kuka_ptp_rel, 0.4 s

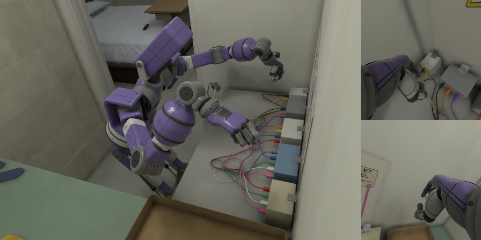R joints 114 51 -35 96 38 -97 45, 607 -368 447, 46 -6 -89, 78 -45 43, 10, tips 17 29 107, 18 65 108, 7 43 74, -10 41 66. L joints 104 55 -55 86 53 -101 90, 599 371 201, 10 -28 -96, -41 -89 21, 10, tips 18 -29 106, 18 -65 108, 6 -43 74, -10 -40 66. Torso joints 398. Base. Camera 721 -935 1015, -38 68 -62, 91 38 -15

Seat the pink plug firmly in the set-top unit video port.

R: PTP_REL {A1 -0.03, A2 0.02, A3 0.01, A4 -0.06, A5 0.01, A6 0.06, A7 -0.03}
R: GRIP(10.3)
R: SET_thumb({thumb_x 0.1, thumb_y -0.8, thumb_z 2.4})
R: SET_index({index_x -0.5, index_y 1.2, index_z 2.6})
L: PTP_REL {A1 0.12, A2 -0.05, A3 0.03, A4 0.46, A5 -0.16, A6 -0.30, A7 0.19}
L: GRIP(10.2)
